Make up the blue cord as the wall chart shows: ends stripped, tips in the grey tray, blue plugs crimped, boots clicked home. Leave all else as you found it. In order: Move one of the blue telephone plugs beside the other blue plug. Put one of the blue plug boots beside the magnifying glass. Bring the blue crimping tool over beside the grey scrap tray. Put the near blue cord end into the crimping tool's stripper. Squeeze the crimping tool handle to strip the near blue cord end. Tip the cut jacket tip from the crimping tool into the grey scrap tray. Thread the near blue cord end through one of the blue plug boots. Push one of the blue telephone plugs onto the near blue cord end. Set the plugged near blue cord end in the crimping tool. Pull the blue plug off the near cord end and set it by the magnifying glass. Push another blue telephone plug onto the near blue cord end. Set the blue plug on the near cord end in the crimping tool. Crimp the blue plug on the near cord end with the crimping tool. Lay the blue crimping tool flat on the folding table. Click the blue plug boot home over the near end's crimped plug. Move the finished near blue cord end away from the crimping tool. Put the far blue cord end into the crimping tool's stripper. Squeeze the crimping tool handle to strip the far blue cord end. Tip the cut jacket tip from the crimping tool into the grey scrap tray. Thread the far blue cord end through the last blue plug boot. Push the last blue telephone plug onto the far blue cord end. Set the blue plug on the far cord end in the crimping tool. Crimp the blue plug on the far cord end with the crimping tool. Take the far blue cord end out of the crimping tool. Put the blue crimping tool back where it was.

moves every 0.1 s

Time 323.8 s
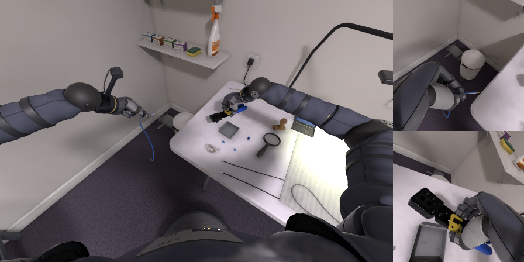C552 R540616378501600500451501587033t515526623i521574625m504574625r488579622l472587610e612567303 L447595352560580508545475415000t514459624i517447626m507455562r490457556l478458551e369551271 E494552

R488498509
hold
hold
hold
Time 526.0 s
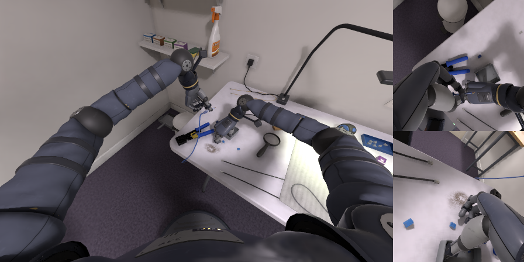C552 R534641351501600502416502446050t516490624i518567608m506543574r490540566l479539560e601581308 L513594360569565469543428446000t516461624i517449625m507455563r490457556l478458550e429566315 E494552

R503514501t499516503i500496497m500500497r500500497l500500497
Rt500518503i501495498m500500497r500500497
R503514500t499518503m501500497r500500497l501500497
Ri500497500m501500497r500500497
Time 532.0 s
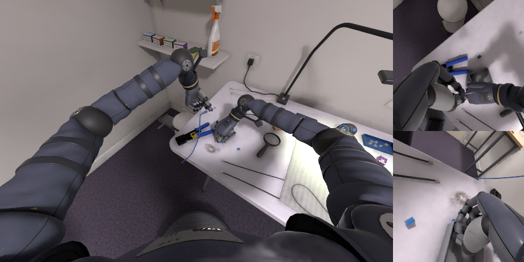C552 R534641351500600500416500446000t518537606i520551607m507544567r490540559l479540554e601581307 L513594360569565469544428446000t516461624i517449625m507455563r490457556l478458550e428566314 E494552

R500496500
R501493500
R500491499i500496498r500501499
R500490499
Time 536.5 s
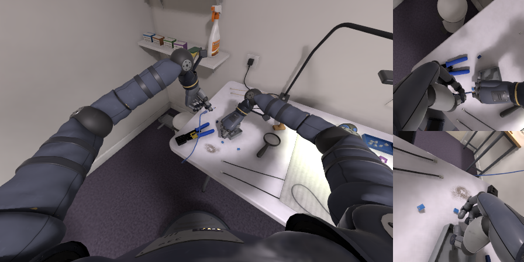C552 R541636355500600500416500446007t518531606i518563607m506544574r490541566l479539559e602579307 L513594360569565469544428446000t516461624i517449625m507455563r490457556l478458550e428566314 E494552

R491490494e502494501
R489501492
R486505490
R484505489499500500500
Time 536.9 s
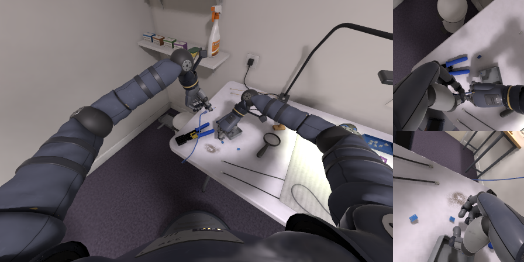C552 R536636351500600500416500446009t518530607i518565607m506544574r490541566l479539559e603578307 L513595360569565469544428446000t516461624i517449625m507455563r490457556l478458550e428566314 E494552

R489503493
hold
hold
hold
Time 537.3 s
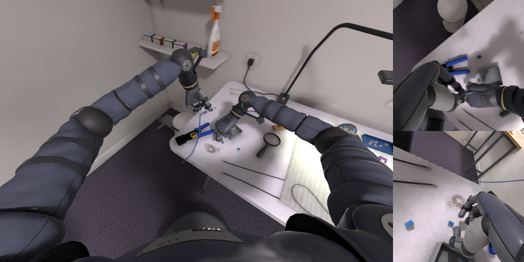C552 R534636350500600500416500446009t518530607i518565607m506544574r490541566l479539559e602579307 L513595360569565469544428446000t516461624i517449625m507455563r490457556l478458550e428566314 E494552

R498509498500495500500
R496517496500491500500
R497518497500494500500
R499513499
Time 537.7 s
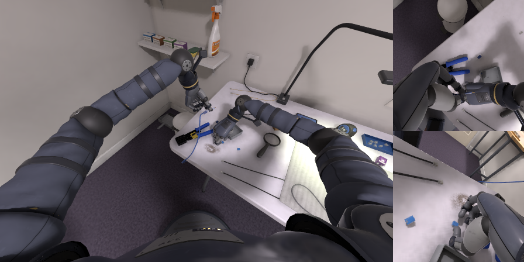C552 R533643349500600500420500439009t518530607i518565607m506544574r490541566l479539559e599582308 L513595360569565469544428446000t516461624i517449625m507455563r490457556l478458550e428566314 E494552

R500509500 Lt503490497i501509497
R500505500
R500502500
hold
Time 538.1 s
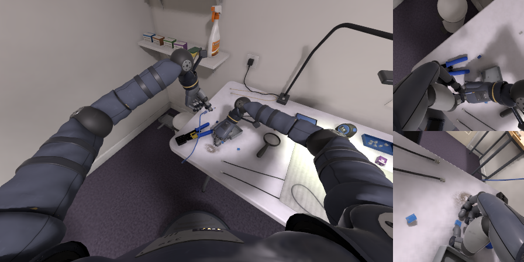C552 R533645349500600500420500440009t518530606i518565607m506544574r490541566l479539559e599583308 L513594360569565469544428446000t516461624i517449626m507455563r490457556l478458550e428566314 E494552

R500500500
hold
hold
Ri499500500
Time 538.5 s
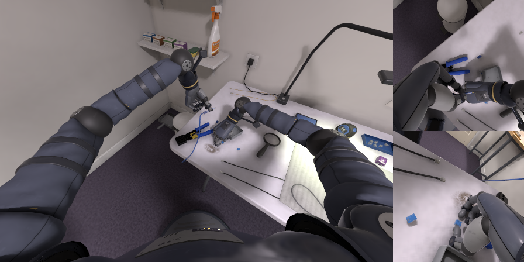C552 R533645349500600500420500440009t518530606i518565607m506544574r490541566l479539559e599583308 L513594360569565469544428446000t516461624i517449626m507455563r490457556l478458550e428566314 E494552

R500501500
hold
R500502500i500500501
hold
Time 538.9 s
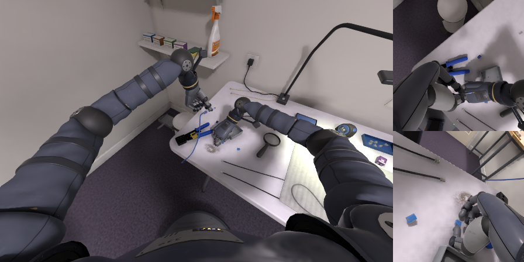C552 R533645349500600500420500440009t518529606i518565607m506544574r490541566l479539559e599583308 L513594360569565469544428446000t516461624i517449626m507455563r490457556l478458550e428566314 E494552

hold
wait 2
Rt500505500i500496501
hold
Ri501495500
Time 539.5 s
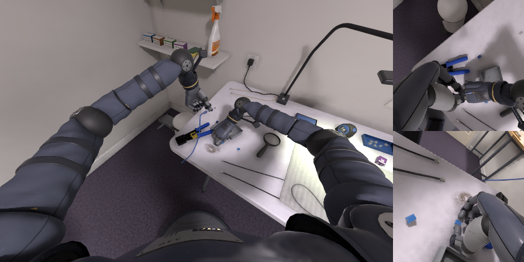C552 R533645349500600500420500440003t518534606i518561608m506544574r490541566l479539559e599583308 L513594360569565469544428446000t516461624i517449626m507455563r490457556l478458550e428566314 E494552

Ri501495500
Rt500501500
Rt500501500i500496501
Rt500499500i500501500
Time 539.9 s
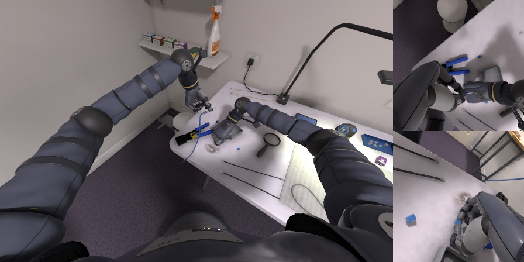C552 R533645349500600500420500440001t518535606i519557608m506544574r490541566l479539559e598583308 L513594360569565469544428446000t516461624i517449626m507455563r490457556l478458550e428566314 E494552

Rt500500499i500499499m500500499r500500499
Rt500502498i500498499m500500497r500500497l500500497
hold
Rt500503499i500497500m500500497r500500497
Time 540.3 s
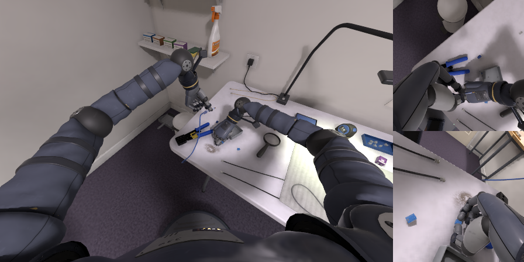C552 R533645349500600500420500440000t518535605i519557607m506544571r490540563l479539557e598583308 L513594360569565469544428446000t516461624i517449626m507455563r490457556l478458550e428566314 E494552

Rm500500497r500500497l501501498
Rm500500497l501501498
R500499500i500497499m500500497r500500497l500501498
R500496500t500503499m500500497l500500498
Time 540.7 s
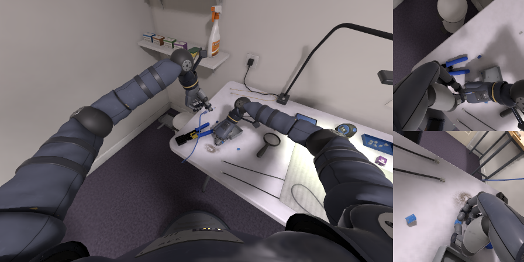C552 R533644349500600500420500440000t517535606i519556607m506544567r490541560l479540554e598583308 L513594360569565469544428446000t516461624i517449626m507455563r490457556l478458550e428566314 E494552

R500492500m500500497r500501498l500501498
R500490500t501504499r499501498
R500489500
R501487500
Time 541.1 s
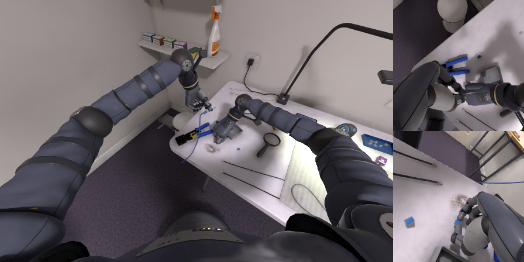C552 R533640349500600500420500440000t518535606i519556607m507544565r490541558l479541553e599582308 L513594360569565469544428446000t516461624i517449626m507455563r490457556l478458550e428566314 E494552

R501488500
hold
hold
R499500500
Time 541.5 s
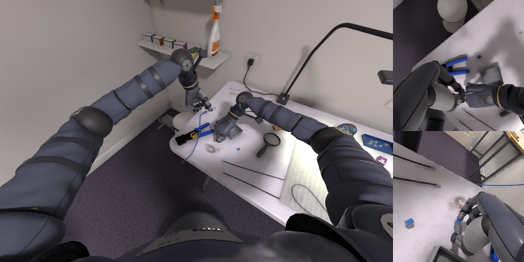C552 R533638349500600500420500440000t518535606i519556607m507544565r490541558l479541553e600581308 L513594360569565469544428446000t516461624i517449626m507455563r490457556l478458550e428566314 E494552

hold
hold
hold
R502492501501506503500t500503499i501496498m500501499r500501499
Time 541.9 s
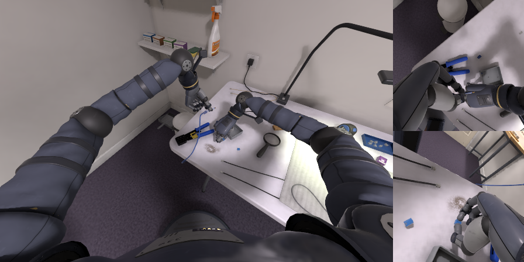C552 R533637349499600500420500440000t518535606i519556607m507544565r490541558l479541553e600581308 L513594360569565469544428446000t516461624i517449626m507455563r490457556l478458550e428566314 E494552

R503485502503513507500
R504483502503516508500
R504484503503516508500
R503483504503516508500
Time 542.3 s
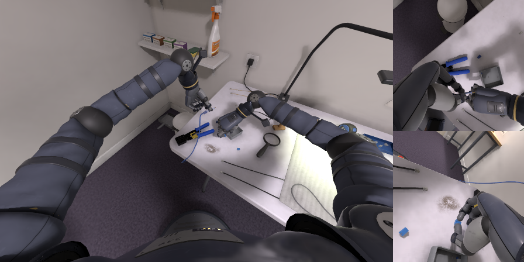C552 R534630351489599506408492461000t518535606i519556607m507545564r490542557l479541552e608580301 L513594360569565469544428446000t516461624i517449626m507455563r490457556l478458550e428566314 E494552

R503484504503517508500
R503484504504517508500
R504484504504516508500e518492483
R503484505503516509500
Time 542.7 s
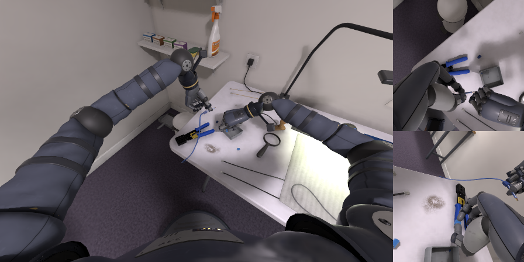C552 R535623353479597515403482484000t518535606i519556607m507545564r490542557l479541552e617577294 L513594360569565469544428446000t516461624i517449626m507455563r490457556l478458550e428566314 E494552

R503484505503516509500
R503485505503516508500
R502485505503516508500
R502485506504516508500
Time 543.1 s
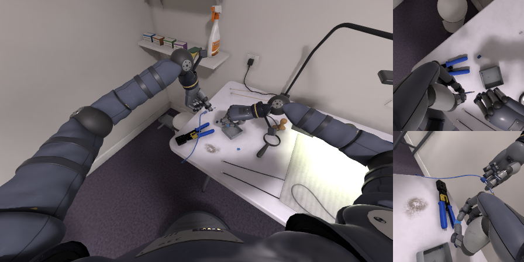C552 R536616356473593525405470507000t518535606i519556607m507545564r490542557l479541552e623575286 L513594360569565469544428446000t516461624i517449626m507455563r490457556l478458550e428566314 E494552

R502485506504516508500
R501485507503516508500
R501486507503516508500
R500486507503516507500
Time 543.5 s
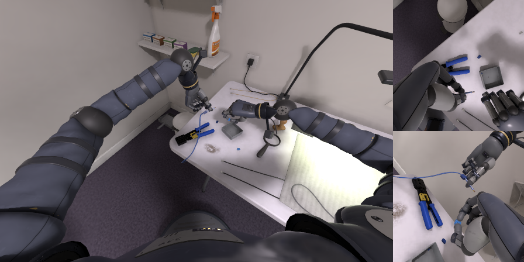C552 R537609360470588537413459528000t518535606i519556607m507545564r490542557l479541552e627572281 L513594360569565469544428446000t516461624i517449626m507455563r490457556l478458550e428566314 E494552

R500486506503516507500
R498485506504516508500
R497486506504515508500
R495486506503515508500
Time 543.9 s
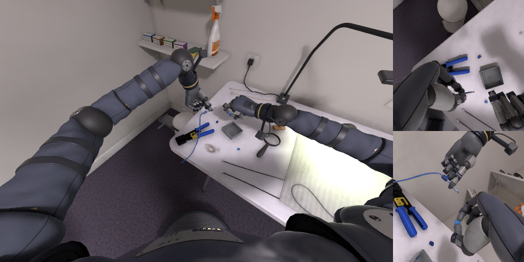C552 R536603363470582548427448544000t518535606i519556607m507545564r490542557l479541552e628570278 L513594360569565469544428446000t516461624i517449626m507455563r490457556l478458550e428566314 E494552

R494487507503516508500
R493487507503517508500
R490488506504517508500e478549496
R487491503504517508500e470554496
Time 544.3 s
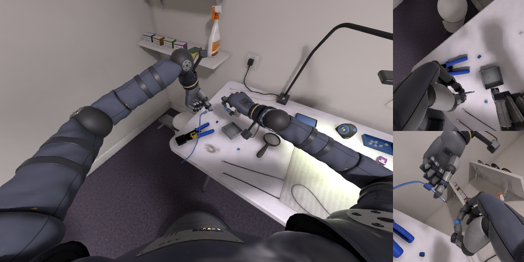C552 R532597366473576559447437556000t518535606i519556607m507545564r490542557l479541552e622587276 L513594360569565469544428446000t516461624i517449626m507455563r490457556l478458550e428566314 E494552

R485494500503517508500
R483496498503517507500
R483499496504516507500
R489500497503511505500
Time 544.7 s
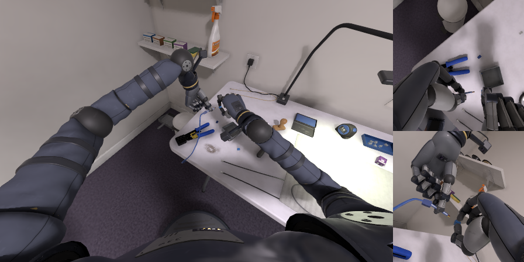C552 R525596365479570568469429564000t518535606i519556607m507545564r490542557l479541552e606609274 L513595360569565469544428446000t516461624i517449626m507455563r490457556l478458550e428566314 E494552

hold
hold
hold
hold
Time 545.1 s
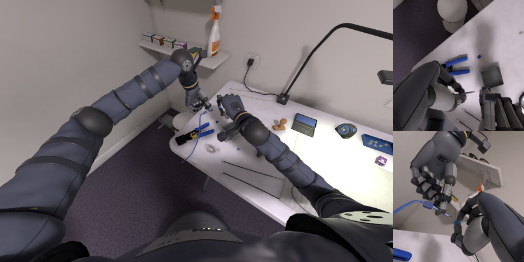C552 R525596365480570569470429564000t518535606i519556607m507545564r490542557l479541552e602612273 L513595360569565469544428446000t516461624i517449626m507455563r490457556l478458550e428566314 E494552

R498500500497498501500
R497499500495495503500
R497499501494495503500
R498499501494495504500
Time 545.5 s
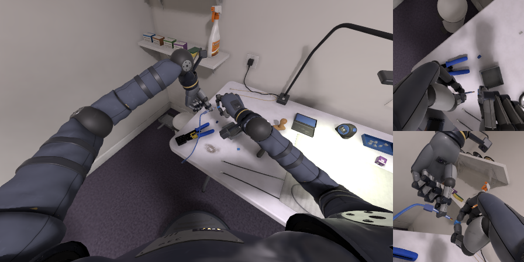C552 R524596365474574562469433567000t518535606i519556607m507545564r490542557l479541552e604609276 L513595360569565469544428446000t516461624i517449626m507455563r490457556l478458550e428566314 E494552

R498500500494495504500
R498499500495495503500
R498499500497497502500
hold
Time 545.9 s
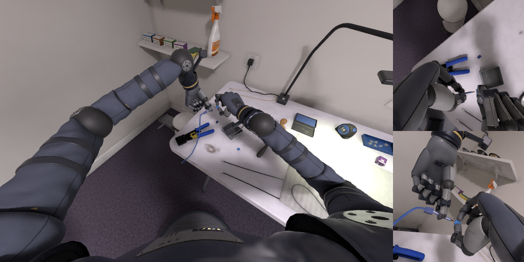C552 R523595365467576556468435569000t518535606i519556607m507545564r490542557l479541552e607605278 L513595360569565469544428446000t516461624i517449626m507455563r490457556l478458550e428566314 E494552

hold
hold
R500501500498498502500
R499501500497496504500
R499500500498497503500
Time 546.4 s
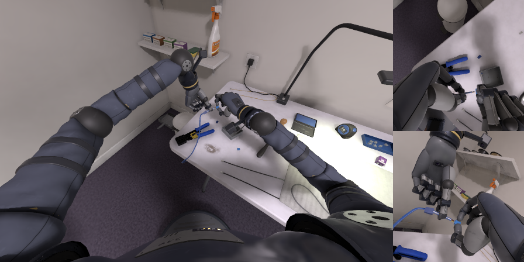C552 R523596365464576553468436570000t518535606i519556607m507545564r490542557l479541552e609604278 L513595360569565469544428446000t516461624i517449626m507455563r490457556l478458550e428566314 E494552

hold
hold
R502499500
R503498501
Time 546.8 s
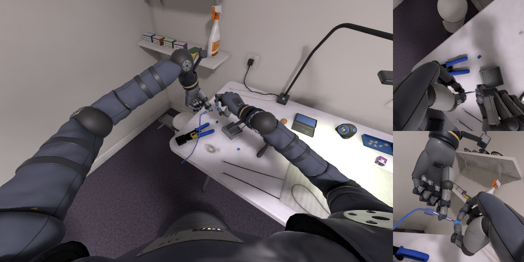C552 R523596365462576553468436570000t518535606i519556607m507545564r490542557l479541552e609603278 L513595360569565469544428446000t516461624i517449626m507455563r490457556l478458550e428566314 E494552

R502499500
R500500499
R498500499
R497500499
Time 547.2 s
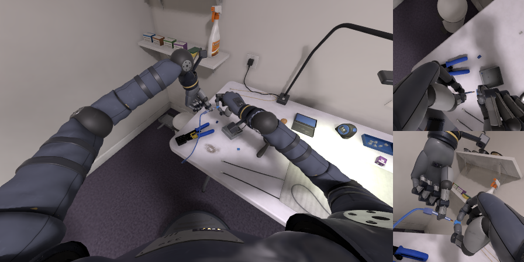C552 R523595365462576553468436570000t518535606i519556607m507545564r490542557l479541552e609603278 L513595360569565469544428446000t516461624i517449626m507455563r490457556l478458550e428566314 E494552

hold
hold
hold
R499500499
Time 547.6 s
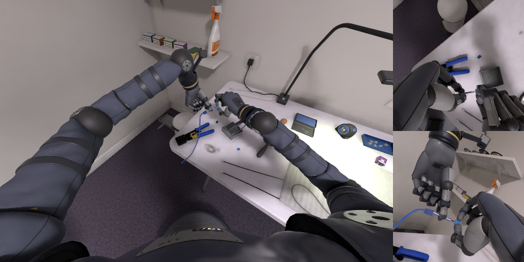C552 R522596365463576553468436570000t518535606i519556607m507545564r490542557l479541552e609604278 L513595360569565469544428446000t516461624i517449626m507455563r490457556l478458550e428566314 E494552

R498500499
R498500499
R498499499
R498499498
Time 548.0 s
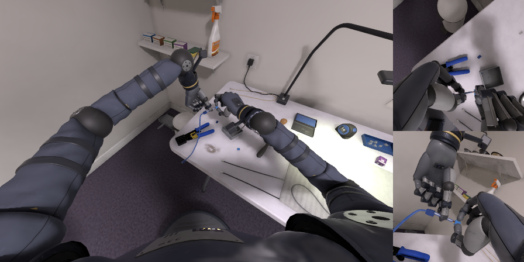C552 R522595364462576553468436570000t518535606i519556607m507545564r490542557l479541552e609604278 L513595360569565469544428446000t516461624i517449626m507455563r490457556l478458550e428566314 E494552

R498500499
hold
R500500500
hold
hold
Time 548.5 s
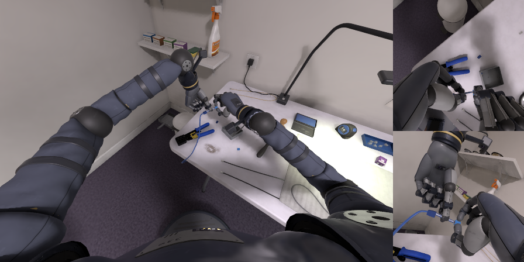C552 R521595364462576553468436570000t518535606i519556607m507545564r490542557l479541552e608604278 L513595360569565469544428446000t516461624i517449626m507455563r490457556l478458550e428566314 E494552

R499500499
hold
hold
R499500500
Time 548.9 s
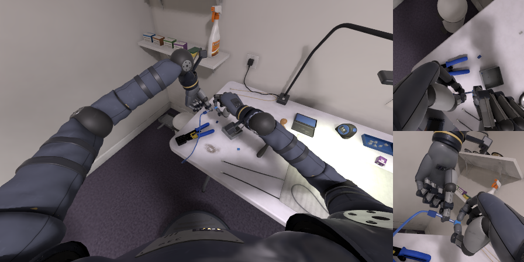C552 R521595364462576553468436570000t518535606i519556607m507545564r490542557l479541552e608605278 L513595360569565469544428446000t516461624i517449626m507455563r490457556l478458550e428566314 E494552

R498500499
R498500499
R497500499
hold
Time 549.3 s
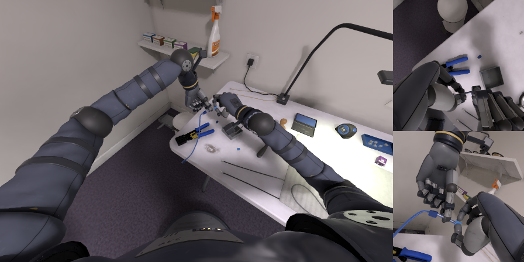C552 R520596364463576553468436570000t517535606i519556607m507545564r490542557l479541552e607605278 L513595360569565469544428446000t516461624i517449626m507455563r490457556l478458550e428566314 E494552

R498500499
R499500499
hold
hold
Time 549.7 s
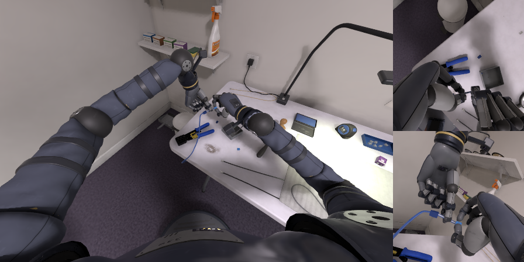C552 R520596363462576553468436570000t517535606i519556607m507545564r490542557l479541552e607605278 L513595360569565469544428446000t516461624i517449626m507455563r490457556l478458550e428566314 E494552

R501500500
R502500501 Lt502490496
R502500501
hold
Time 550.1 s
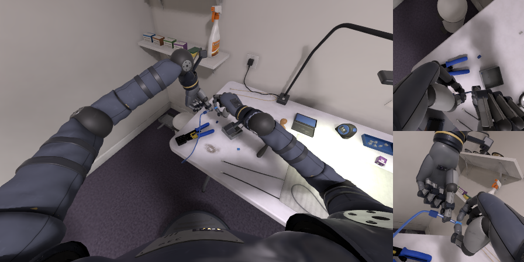C552 R520596364462576553468436570000t517535606i519556607m507545564r490542557l479541552e607605278 L513595360569565469544428446000t516461624i517449626m507455563r490457556l478458550e428566314 E494552

hold
hold
R500500501497499500500
R500499501493498500500
R500499501491498500500
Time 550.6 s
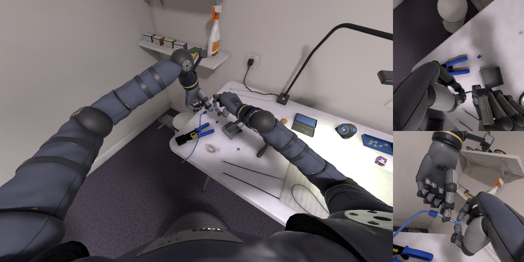C552 R520596364462579548467440572000t517535606i519556607m507545564r490542557l479541552e608603280 L513595360569565469544428446000t516461624i517449626m507455563r490457556l478458550e428566314 E494552

R501499500491498500500
R500499500491497500500
R500499501492498500500t501504498
R501499501495499500500
